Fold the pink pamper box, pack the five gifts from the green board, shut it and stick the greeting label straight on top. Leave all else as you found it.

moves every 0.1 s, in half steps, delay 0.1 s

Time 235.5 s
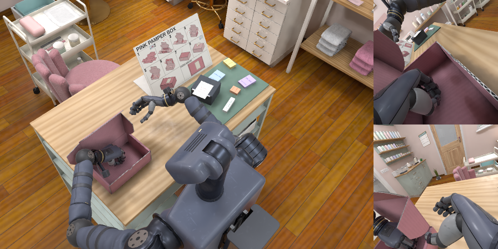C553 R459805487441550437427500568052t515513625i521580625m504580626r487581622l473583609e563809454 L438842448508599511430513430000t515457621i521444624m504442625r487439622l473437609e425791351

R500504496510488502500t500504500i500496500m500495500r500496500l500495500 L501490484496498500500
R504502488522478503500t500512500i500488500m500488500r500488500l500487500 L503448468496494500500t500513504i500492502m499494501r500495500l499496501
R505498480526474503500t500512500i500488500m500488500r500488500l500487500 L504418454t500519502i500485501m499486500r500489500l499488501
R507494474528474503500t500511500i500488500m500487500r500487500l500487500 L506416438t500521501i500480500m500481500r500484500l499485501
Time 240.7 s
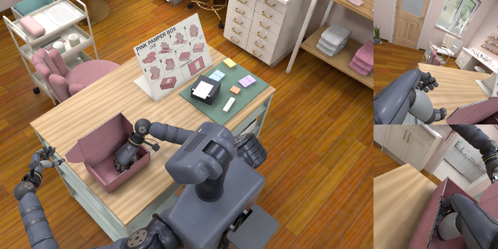C553 R449841439493599490432488428011t516534624i521561626m504560626r487562622l473564609e543807453 L384806435559550563573500432052t515487624i521420625m504420626r487420622l473417609e415784320

L567514480
Rt496493502 L559508470
Rt496492502 L551506480
Rt496492501 L548504494t500505500
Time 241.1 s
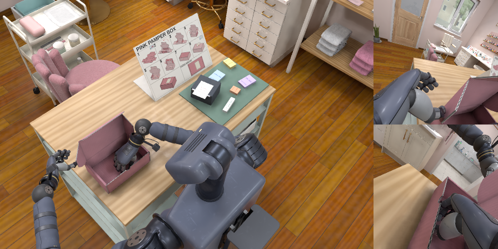C553 R449841439493599490432488427011t515534625i521561626m504560626r487562622l473564609e543807453 L398808432558550564574500432047t515482624i521420625m504420626r487419622l473417609e416784311

L550504506t501506501
L549504518500498500500t501507501
Rt496492501 L543502530500494500500
L535502539500488500500t501504500
